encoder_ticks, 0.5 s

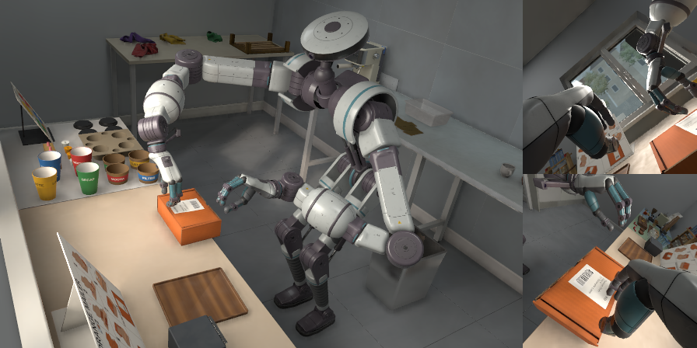R joints 123 36 -105 91 114 -55 -48, 739 -53 856, 1 -14 -99, -7 99 -14, 48, tips 21 24 153, 30 93 155, 6 92 154. L joints 43 51 -47 140 -47 -65 73, 622 159 920, 85 6 -53, -53 8 -84, 26, tips 22 -35 153, 29 -81 154, 6 -81 154. Torso joints 386. Base. Camera 1297 1310 1784, -50 -72 -48, -85 52 11
3448,2459,857,3087,3340,1418,1496,48,21,24,153,30,93,155,6,92,154,2532,2625,1511,3644,1510,1305,2884,26,22,-35,153,29,-81,154,6,-81,154,386,0,0,2048

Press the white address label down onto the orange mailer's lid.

3457,2484,851,3146,3317,1429,1534,49,21,24,153,30,93,154,6,92,154,2532,2625,1511,3643,1510,1305,2884,26,22,-35,153,29,-81,154,6,-81,154,386,0,0,2048
